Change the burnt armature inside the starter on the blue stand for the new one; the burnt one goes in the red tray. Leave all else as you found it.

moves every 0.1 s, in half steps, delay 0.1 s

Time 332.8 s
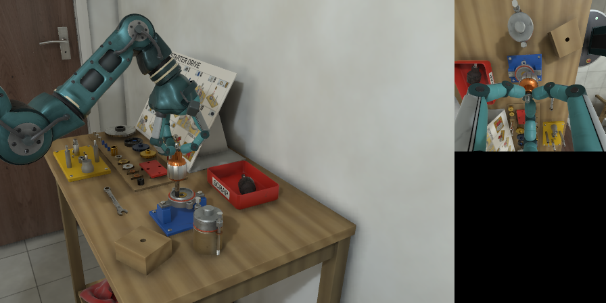C523 R473581447499600500400499502015t500482636i511506636m486508636e415555407

R502496506i489495492m512492490
Ri489495492m512492490
Ri489495492m512492490
Ri489496492m512492490
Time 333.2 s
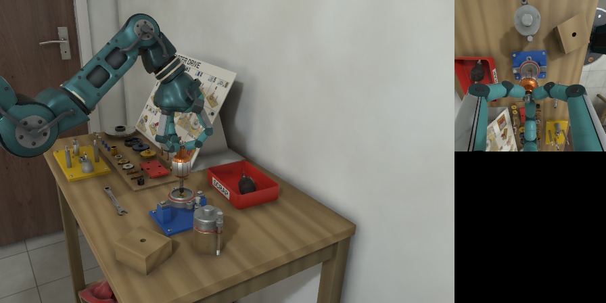C523 R475581450500600500400500502015t500482636i511506636m486508636e416554409

Ri489496492m512492490
Ri489496492m512492490
Ri489496492m512492490
Ri489496492m512492490
Ri489496492m512492490
Ri489496492m512492490
R497496500i489496492m512492490
Ri489496492m512492490
Ri489496492m512492490
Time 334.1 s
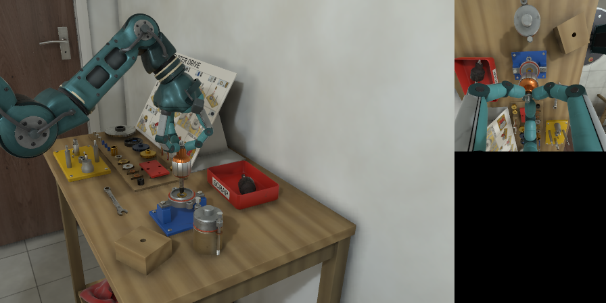C523 R474581450500600500400500502015t500482636i511506636m486508636e416554409

Ri489496492m512492490
R502496499i489496492m512492490
R500502497i489496492m512492490
R500512497502500499500i489497493m512492490
R497518497i489497493m512492490
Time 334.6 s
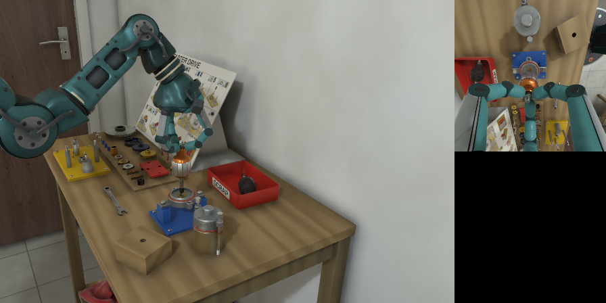C523 R474581450500600500400500502015t500482636i511506636m486508636e416554409

R499512498502500499500i489497493m512492490
R499506498i489497493m512492490
R500502500i489497493m512492490
R500502500i489497493m512491490
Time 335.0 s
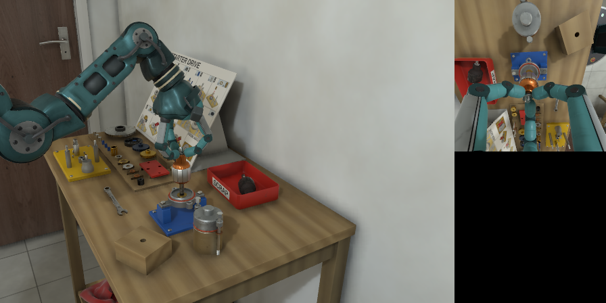C523 R474584449500600501400500502015t500482636i511506636m486508636e414556407

R502500499i489497493m512491490
R502502499i489497493m512491489
R500502500i489497493m512491489
R498502501i489497493m512491489
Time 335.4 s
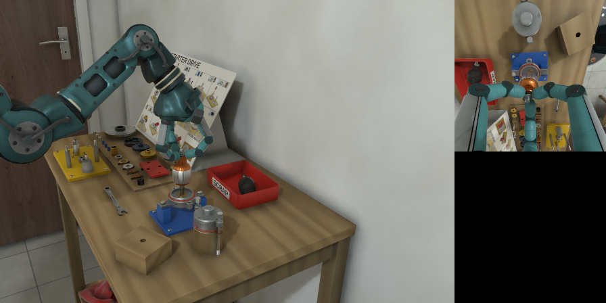C523 R475585449500600501400500502015t500482636i511506636m486508636e414556407

R500502500i489497493m512491489
Ri489497493m512491489
Ri490497493m512491489
Ri490497493m512491489
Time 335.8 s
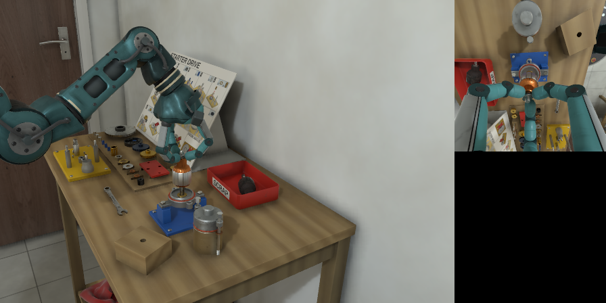C523 R475586449500600501400500502015t500482636i511506636m486508636e414556407

Ri490498493m512491489
Ri490498494m512491489
Ri490498494m512491489
Ri490498494m512491489
R499504498i490498494m512491489
R499518498i490498494m513491489
R500528500i490498494m513491489
R500528500i490498494m513491489
R500522500i490498494m513491489
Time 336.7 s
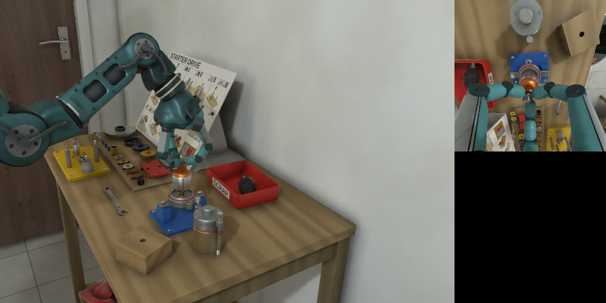C523 R475591449500600501400500502015t500482637i511506636m486508636e413557406

R499514498i490498494m512491490
R499516498i490498494m511491490
Ri490498494m511492491
Ri490498494m511492491
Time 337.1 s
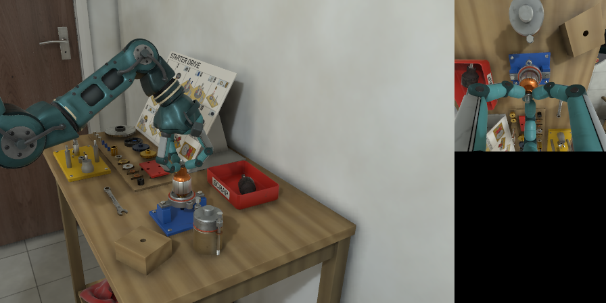C523 R475591449502600502400501502015t500482636i511506636m486508636e413557405

Ri490498495m511492491
Ri490498495m511492491
R499510498i490498495m511491491
R499502498i490498495m511491491
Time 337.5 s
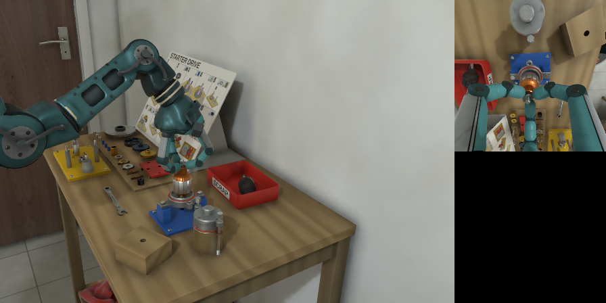C523 R475592450502600502400501502015t500482636i511507636m486508635e413557405

R502500499t500505497i495499498m506495496
Rt500500499i500500499m501500500
Rt500499500i501500500m499500500
Rt500498500i502501500m498501500
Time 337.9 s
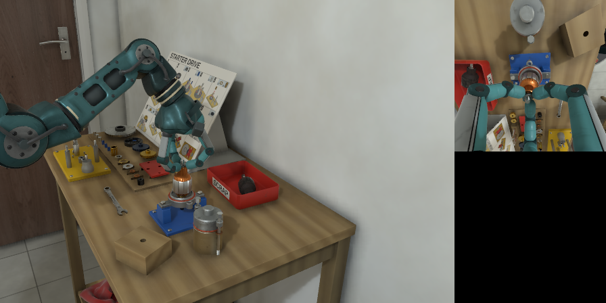C523 R475592450501600501400501502015t500482636i511507636m486508636e413557406

Rt500497500i502501500m497502500
Rt500496500i503502500m497502500
Rt500496500i507504500m496503500
R498500501t500498501
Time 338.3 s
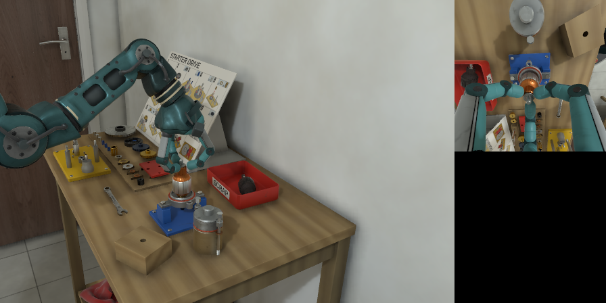C523 R475592449501600501400501502021t500479636i513508636m484509636e413557405

Ri505503501m497502501
hold
hold
hold
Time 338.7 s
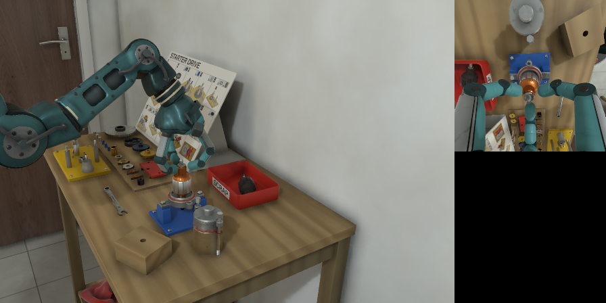C523 R475592450501600501400501502030t500477637i520511637m480512637e413557406

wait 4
R502468499t500495500i505503500m496502500
R506438492t500498500i502501500m498501500
R523438468500506500500t500494500i506503500m494503500
R536466441498512501500
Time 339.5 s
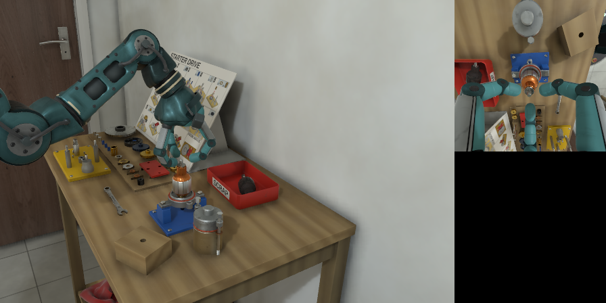C523 R475585449501600501400501502035t500474637i522513637m478513637e415556407

R547498423498518501500
R549522419500524500500
R544542426498528501500
R538548436497530500500
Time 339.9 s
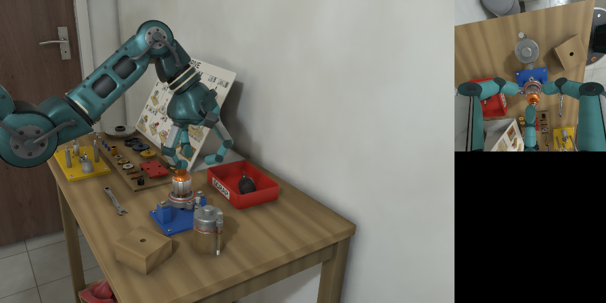C523 R484583435500600501401500514044t500470636i526515637m474515637e419556402

R528540455499524498500
R518530472499518498500
R508518485
R503506495500504500500
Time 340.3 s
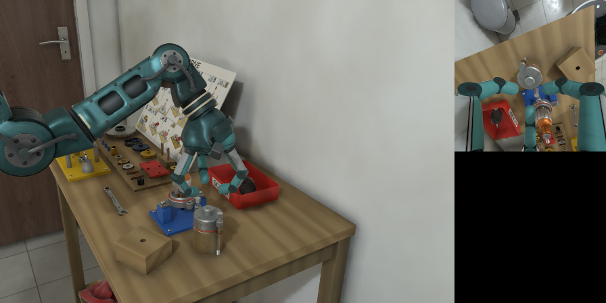C523 R491592424500600500405500531044t500470637i526515637m474515637e421556398

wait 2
R500500500
hold
Rt500498502i502501502m498501502
Rt500487510i512507510m489507510
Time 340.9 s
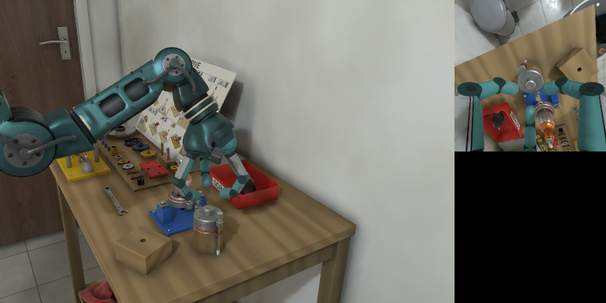C523 R491592424500600500406500533045t500470637i526515637m473515637e421556397

Rt500467517i529516517m472516517
Rt500455514i538522514m462522514
Rt500464506i534520506m465520506
Rt500476499i522513499m478513499
